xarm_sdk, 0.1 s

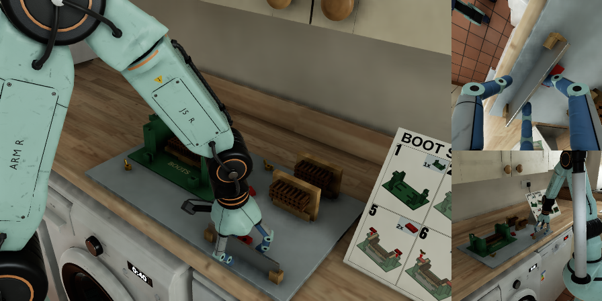R 363 -127 48, 21 0 -98, 98 1 21, 57, tips 0 -36 147, 32 19 147, -32 18 147. Base. Camera -124 -482 658, 65 54 -53, 64 -77 2
arm.set_servo_cartesian([363.1, -127.1, 47.8, 168.0, 0.1, 90.3])
arm.set_gripper_position(344)
arm.move_thumb(0.0, -35.9, 146.6)
arm.move_index(32.3, 18.8, 147.1)
arm.move_middle(-32.0, 18.5, 146.9)
base.move(0.0, 0.0, 0.0)

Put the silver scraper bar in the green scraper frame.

arm.set_servo_cartesian([363.3, -127.1, 36.7, 167.9, 0.2, 90.3])
arm.set_gripper_position(259)
arm.move_thumb(0.0, -30.7, 145.7)
arm.move_index(25.4, 14.6, 145.6)
arm.move_middle(-25.0, 14.3, 145.4)
